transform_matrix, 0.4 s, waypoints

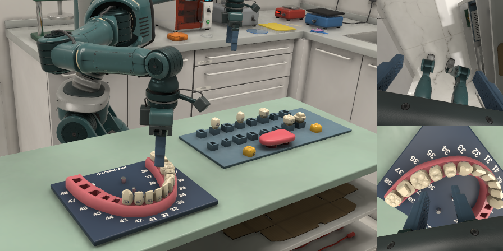R 179 -698 94, -1 -2 -100, -5 -100 2, 35. L 454 112 159, 0 0 -100, 0 -100 0, 110. Base. Camera 156 -1611 560, 8 92 -39, 100 -7 5
right matrix: 0.999 -0.045 -0.012 0.179 -0.046 -0.999 -0.016 -0.698 -0.011 0.016 -1.000 0.094; gripper: 0.035
left matrix: 1.000 0.000 0.001 0.454 0.000 -1.000 0.000 0.112 0.001 0.000 -1.000 0.159; gripper: 0.110
base: 0.000 0.000 0.000

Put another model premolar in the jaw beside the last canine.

right matrix: 0.990 0.140 -0.007 0.260 0.140 -0.990 -0.006 -0.578 -0.008 0.005 -1.000 0.093
